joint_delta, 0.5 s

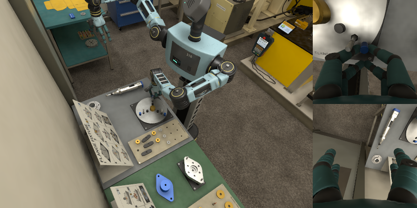R joints 28 122 -17 102 -59 98 91, 329 -494 396, 0 0 -100, 0 100 0, 112, tips 19 -66 131, 19 66 131, -19 66 131, -19 -66 131. L joints 74 -14 -113 98 -109 74 20, 206 -125 30, 0 0 -100, -14 -99 0, 10, tips 19 12 131, 19 -14 131, -19 -7 128, -19 5 128. Torso joints 803. Base. Camera 845 428 1079, -45 -38 -81, -69 72 5

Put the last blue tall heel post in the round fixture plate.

R499500501500500500500500 L496499495496497496499490t500489495i503518493m500508496r500492496 B500500500
